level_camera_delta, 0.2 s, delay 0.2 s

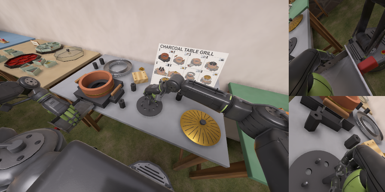R 36 467 384, -5 100 3, -78 -6 63, 3, tips 18 34 106, 18 57 108, 6 45 62, -10 43 56, -22 42 51. L -423 479 256, 0 100 -5, -93 2 36, 96, tips 12 21 119, 22 -113 121, 5 -110 124, -12 -110 121, -28 -100 104. Base. Head 23 48. Camera 515, 0 75 67, 100 0 0

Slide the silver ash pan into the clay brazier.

R500500500500500500497t500511494i503488492m500500500r500500499l500500500 L504481498484494507500t500459505i498536508m499513501r500518504l500500500 B500500500 E499500
